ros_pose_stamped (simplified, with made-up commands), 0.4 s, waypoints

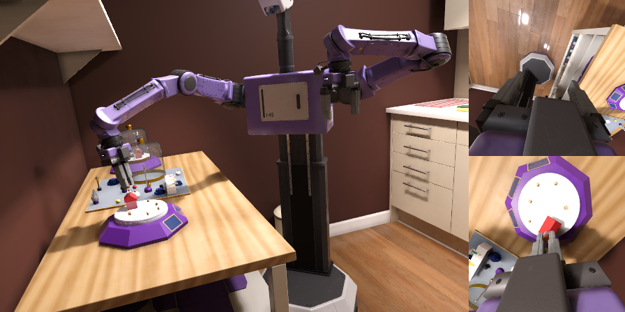R 644 -390 144, 2 23 -97, 100 -7 0, 11. L 361 250 303, 0 0 -100, 71 -71 0, 94. Base. Camera 1424 390 459, -87 -42 -24, -41 91 -10
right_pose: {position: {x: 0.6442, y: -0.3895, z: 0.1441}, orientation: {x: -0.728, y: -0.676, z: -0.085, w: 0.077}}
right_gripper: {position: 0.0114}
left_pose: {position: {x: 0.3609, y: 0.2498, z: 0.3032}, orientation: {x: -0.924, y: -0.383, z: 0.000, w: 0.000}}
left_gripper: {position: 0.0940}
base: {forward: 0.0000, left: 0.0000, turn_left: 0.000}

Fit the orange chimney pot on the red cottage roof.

right_pose: {position: {x: 0.6429, y: -0.3901, z: 0.1378}, orientation: {x: -0.728, y: -0.676, z: -0.085, w: 0.077}}
right_gripper: {position: 0.0002}
left_pose: {position: {x: 0.3609, y: 0.2500, z: 0.3032}, orientation: {x: -0.924, y: -0.383, z: 0.000, w: 0.000}}
